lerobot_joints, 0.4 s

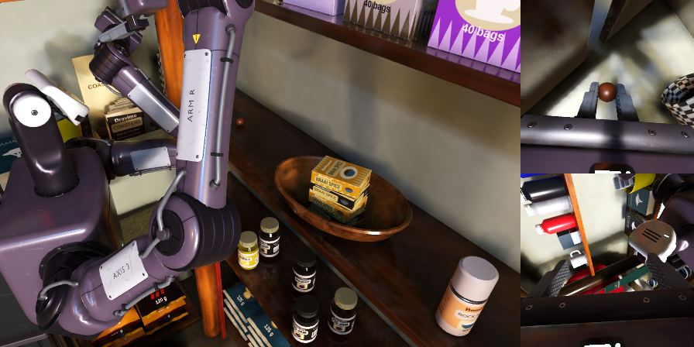R joints 135 24 -62 63 41 96 -70, 201 -40 505, -56 72 -41, 13 -41 -90, 110. L joints 90 -14 9 134 76 -15 -1, 251 504 354, 25 95 20, 68 -2 -73, 23. Torso joints 655. Camera 222 -690 616, 28 76 -58, 94 -34 0
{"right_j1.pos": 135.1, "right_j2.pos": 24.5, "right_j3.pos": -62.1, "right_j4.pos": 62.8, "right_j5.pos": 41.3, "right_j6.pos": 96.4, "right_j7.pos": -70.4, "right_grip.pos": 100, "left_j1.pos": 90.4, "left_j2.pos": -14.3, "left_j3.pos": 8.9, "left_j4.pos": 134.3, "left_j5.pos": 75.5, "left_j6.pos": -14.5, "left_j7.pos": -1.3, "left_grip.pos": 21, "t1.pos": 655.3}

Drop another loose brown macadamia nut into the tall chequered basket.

{"right_j1.pos": 135.2, "right_j2.pos": 24.3, "right_j3.pos": -61.9, "right_j4.pos": 62.5, "right_j5.pos": 41.1, "right_j6.pos": 96.7, "right_j7.pos": -70.5, "right_grip.pos": 100, "left_j1.pos": 102.5, "left_j2.pos": -12.8, "left_j3.pos": 28.5, "left_j4.pos": 128.0, "left_j5.pos": 76.3, "left_j6.pos": -22.4, "left_j7.pos": 2.2, "left_grip.pos": 0, "t1.pos": 654.3}
